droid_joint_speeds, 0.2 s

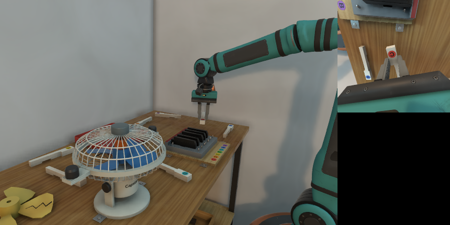R joints 25 -8 117 0 71 58, 514 -212 75, 0 -1 -100, 99 12 0, 22. Camera 344 803 373, 30 -91 -27, -95 -32 2

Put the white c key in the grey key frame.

[-0.46, -0.23, 0.06, 0.02, 0.17, -0.71, 1.00]
